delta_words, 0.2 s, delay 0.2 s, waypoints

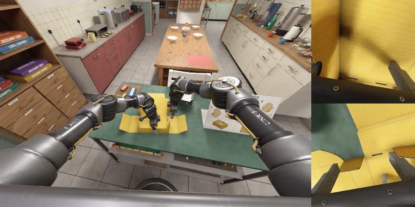R 127 660 506, -1 99 13, -8 13 -99, 100. L 11 735 419, 24 97 -4, 4 3 100, 110. Base. Head 2 49. Camera 754, 0 75 66, 100 0 0

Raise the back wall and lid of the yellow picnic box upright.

R left 17 down 49 away 39 tipaway 3 ccw 3 tipleft 2 open 1 L left 1 down 6 tipnear 1 open 1 B500500500
